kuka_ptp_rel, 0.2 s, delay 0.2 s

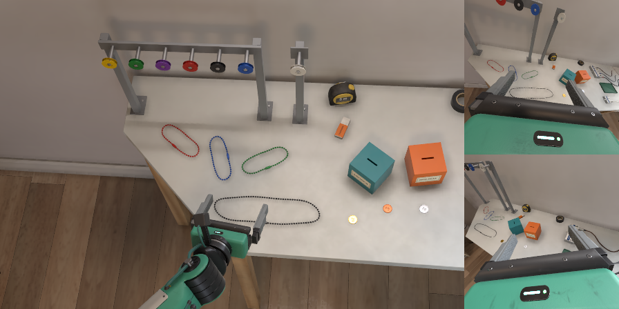R joints 28 58 -17 132 -124 55 17, 571 -242 301, 78 49 -40, 56 -83 6, 110. L joints 52 105 -50 142 49 -34 -117, 489 380 327, 87 -19 -45, -16 -98 11, 110. Torso joints 631. Camera 6 217 1672, 40 12 -91, 10 -99 -9

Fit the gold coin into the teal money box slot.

R: PTP_REL {A1 -0.17, A2 0.17, A3 0.24, A4 0.05, A5 0.19, A6 -0.06, A7 -0.06}
L: PTP_REL {A1 -0.22, A2 -0.33, A3 -2.13, A4 0.10, A5 -3.81, A6 0.65, A7 2.23}
SET_torso({t1 11.3})
